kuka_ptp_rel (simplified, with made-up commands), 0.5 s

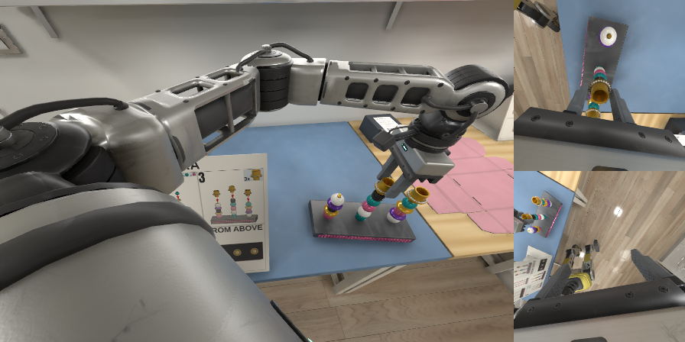R joints -9 138 38 86 -41 110 -155, 346 -312 523, 0 0 -100, 0 -100 0, 110. L joints 87 13 -86 77 -93 93 -167, 488 22 186, 0 0 -100, 78 62 0, 40. Torso joints 462. Base. Head 44 48. Camera 97 55 514, 48 47 -74, 70 -72 0

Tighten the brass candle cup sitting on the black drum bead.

L: PTP_REL {A1 -0.22, A2 -0.03, A3 0.33, A4 -0.14, A5 -0.22, A6 0.24, A7 21.66}
